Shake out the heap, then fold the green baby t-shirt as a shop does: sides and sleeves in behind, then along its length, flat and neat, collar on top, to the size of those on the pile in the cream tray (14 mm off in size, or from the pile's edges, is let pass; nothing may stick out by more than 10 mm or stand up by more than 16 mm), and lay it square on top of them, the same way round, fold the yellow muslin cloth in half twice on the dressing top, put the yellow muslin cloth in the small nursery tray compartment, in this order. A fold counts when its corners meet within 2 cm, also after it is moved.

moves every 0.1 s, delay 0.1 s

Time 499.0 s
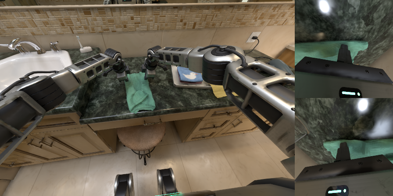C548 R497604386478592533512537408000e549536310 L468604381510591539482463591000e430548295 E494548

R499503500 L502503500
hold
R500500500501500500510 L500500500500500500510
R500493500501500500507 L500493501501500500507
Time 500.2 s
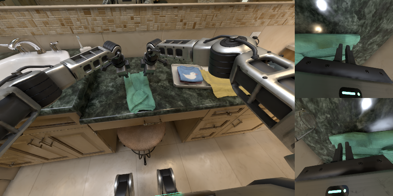C548 R496595386477590537512541409010e553530310 L469595382510590542482460590010e428544296 E494548

hold
R500500501501497499504 L500500501501503502500
R500500502503494497500 L500500502503506504503
R500500503505492496500 L500499502504508505500
R499499503506490496500 L499499502503509505500
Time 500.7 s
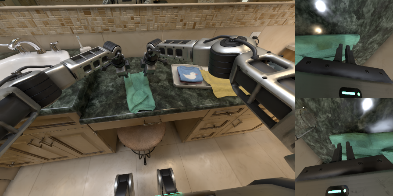C548 R497595387477589539518543412014e553530310 L469595383509589544488457589013e428544295 E494548

R500499503506489496500 L498499503503510506500
R501499503506489495500 L498499503504511507500
R501499503506489494500 L498499503505512508500
R500499503507488494503 L498498503505512508504
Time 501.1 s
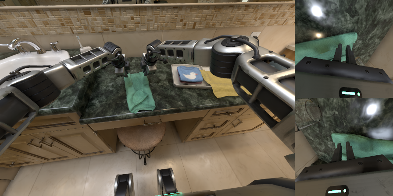C548 R496595388477587543535549420014e554530310 L468595384508587548507452587013e427544295 E494548

R500499504508487494500 L498499504504513509500
R500499504508487493503 L499499504505514509500
R499498504508487492500 L499498504505514510500
R500498504509486492500 L498499503505514510504
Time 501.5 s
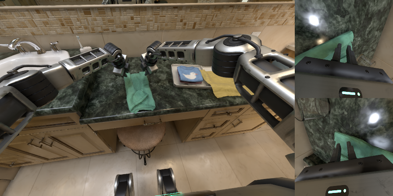C548 R496594390477584548554552434020e555529310 L467594385506585553530448580017e426543295 E494548

R500498504509486492500 L498499504505514510500
R501499504509486491504 L498499504505514511500
R500498504509486490500 L498498504505514512500
R500499504509486490500 L498498503505514512504
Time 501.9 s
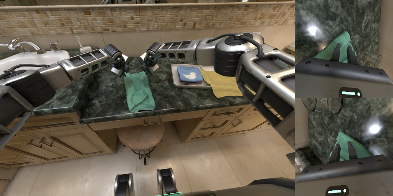C548 R496593391477581554573551455024e556528310 L467593387505582558554449567021e425543295 E494548

R500498505509486491500 L498498504505514512500
R500499504508486490504 L498498504505513512500
R500499504508487490500 L498499504504513512500
R499499504509487490500 L498499504504513512504
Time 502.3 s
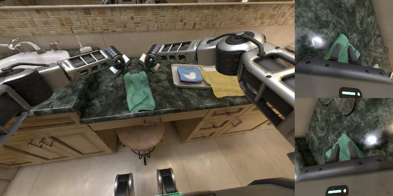C548 R497593393477577559587544478028e556528310 L466593389502578563575457551025e424542295 E494548

R500498504509488490500 L498499504504513512500
R500498504508488489504 L499498503504512512500
R500498504508489490500e497495500 L498498503504512512500
R500499504508489490500e496494500 L498499503504511512503
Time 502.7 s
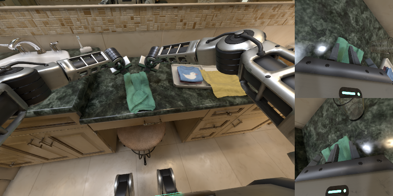C548 R496592395477573565595531500032e556526310 L465592390501574567589470533029e423541295 E494548

R500498503508490491500 L498499504504510511500
R500499503507491491500 L499498503503510510500
R500499503506491491500e502504500 L499498503503509510500
R500498503506492491504 L499499503503508510503
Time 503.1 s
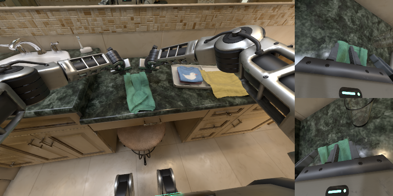C548 R496592396477568569597516516032e555526310 L464592392500571571597484517032e423540295 E494548

R501499503506493492500 L500500502502507509500
R500499502505494493500 L499499502502507508500
R499499502504494494500 L499499502502506507500
R499499502503495495500 L499499501502505506500
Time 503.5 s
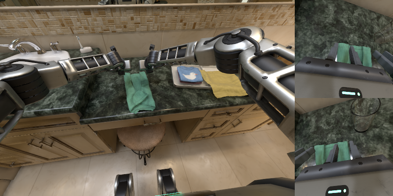C548 R496591397477566572596504527036e555526310 L464591393498568573600496506035e423539295 E494548

R500500501
hold
hold
hold
hold
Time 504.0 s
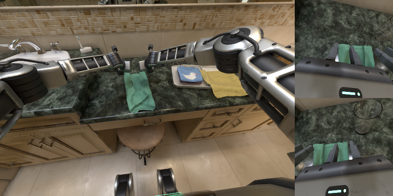C548 R496591398477565573595500531036e555526310 L464591393498567574600500503035e423539295 E494548

R500500500501500500500e507509500
Re512518501 Le501497501
R500501500500500500500e511521499 L500500501
Re509520498
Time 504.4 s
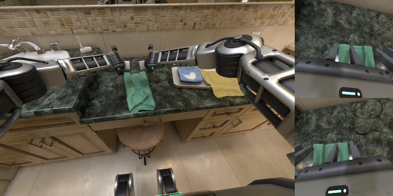C548 R496591398477564573595500531036e558532310 L464591393498567574600500503035e423538295 E494548

R500500500e507520498
Re505521498
Re504522497
Re503522496
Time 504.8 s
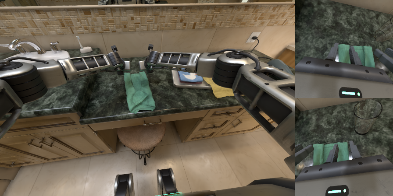C548 R496591398477565573595500531036e560541309 L464591393498567574600500503035e423538295 E494548

Re501521496
Re500521495
Re498520495
Re496521494
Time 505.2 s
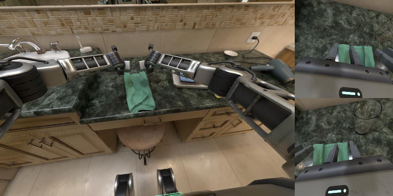C548 R496591398477565573595500531036e561549307 L464591393498567574600500503035e423538295 E494548

Re495520493
hold
hold
R500499501
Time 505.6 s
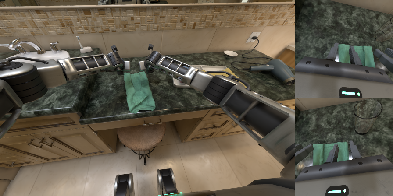C548 R496591398477564573595500531036e559555306 L464591393498567574600500503035e423538295 E494548

hold
hold
R502505504501498500500 L496505502501499500500
R503510509501495501500 L492510505501498500500
R504515512501493501500 L489514507501498500500
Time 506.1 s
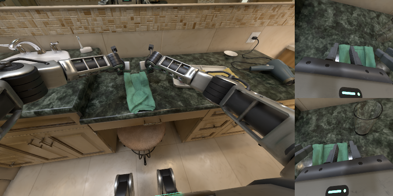C548 R497593400474564573594500534036e559555306 L462593394497566575600500504035e424539295 E494548

R504515514502492501500 L488515507502497500500
R503515512502493500500 L490515506502497500500
R502514509501495500500 L493514506
R501512505 L496512504
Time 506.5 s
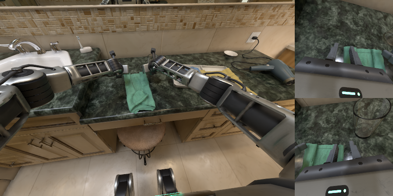C548 R498600405467562571590499543036e555555305 L458600397494565576600500507035e426543295 E494548

R500510502 L499510502
R499508501 L501507501501500500500
R499506501 L500506501
R497504500 L501504501
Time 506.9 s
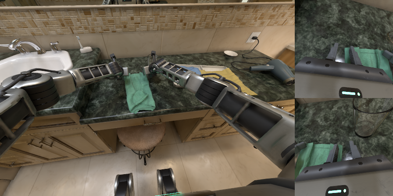C548 R498603406466562571590500543036e552556305 L458603397494564576600500508035e428546295 E494548

R497502499 L504501501
R496501499 L506500501
R494500499 L506500502
R494500499 L505500502
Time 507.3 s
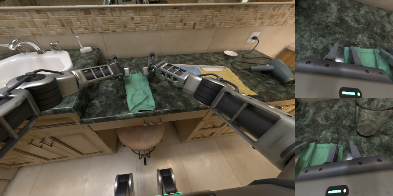C548 R496604405466562571590500543036e551556305 L459604398494564577600500508035e430546296 E494548

R496501499 L504501501
R499502499 L503502500
R500504499 L502504500
R499503500
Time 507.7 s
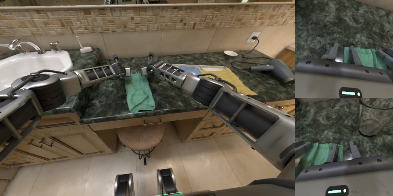C548 R495604405466562571590500543036e550556305 L461604398494564577600500508035e432547296 E494548

R498503500500500500495 L502502500500500500495
R497502499 L503502500
R497502499500500500489 L503502501499500501487
R497503499 L503502501
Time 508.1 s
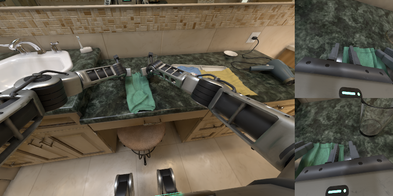C548 R494604405466561571590500543023e549557305 L462604399494564577600500508022e433547296 E494548

R496503499500500500490 L504501501500500500490
R495502498 L505502501
R495502498499500499494 L504502501500500500494
R495503498 L504502501
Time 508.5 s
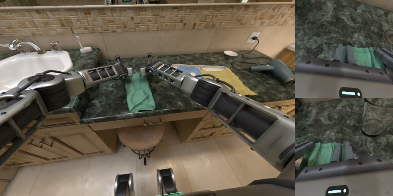C548 R492604404466561571590500543003e548557305 L464604399494564577600500507003e435547296 E494548

R496502499499500500495 L503502501499500500495
R498502499 L503501501
R499502499
L501501500
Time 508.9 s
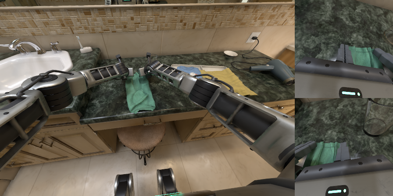C548 R491604404466562571590500543000e547556305 L465604399494564576600500508002e436547296 E494548

hold
hold
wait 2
R500496498501499500500 L501495498501499500500
R501488496 L501487495502498500500
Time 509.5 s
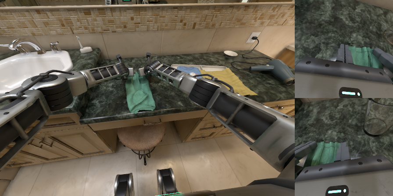C548 R491604403466561571590500544000e549557305 L465604399494564577600500508002e435547296 E494548

R502481494501499500500 L502480493504498500500
R501477494502499501500 L501477493504498501500
R501480495 L501480494503499501500
R501484496501499501500 L501484495503499500500
